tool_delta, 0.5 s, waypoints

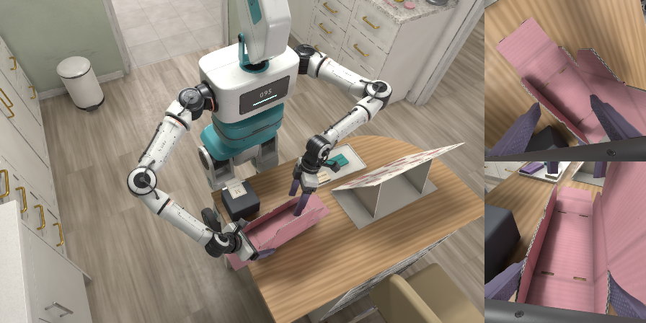R 84 1164 496, 59 70 39, 56 0 -83, 116. L 206 1065 591, -18 95 -27, 5 -27 -96, 92. Base. Camera 1183, 1 81 59, 100 -1 0

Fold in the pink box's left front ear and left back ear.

R499500501500500500498 L571452487507481435535 B500500500
